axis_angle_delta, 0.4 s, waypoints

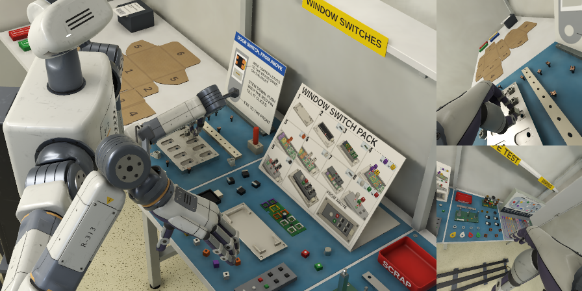R 350 -395 545, 0 0 -100, 100 0 0, 96, tips 15 -12 123, 21 106 124, 4 106 125, -13 107 122, -28 104 102. L 264 557 56, -4 4 -100, 63 -77 -6, 2, tips 15 -35 124, 16 -59 125, 7 -44 64, -10 -41 56, -22 -41 51. Base. Camera 423 -1174 1392, -4 78 -63, 100 5 0

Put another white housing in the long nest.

right position: 0.0 0.0 0.0
left position: 0.1 -0.1 -0.8; rotation: -0.41 0.09 0.91 0.2; gripper: 0.0; thumb: 0.1 -0.8 -0.2; index: 0.1 0.7 -0.2; middle: 0.0 -0.1 -0.1; ring: 0.0 -0.2 -0.1; little: 0.0 0.0 0.0
base: 0.0 0.0 0.0
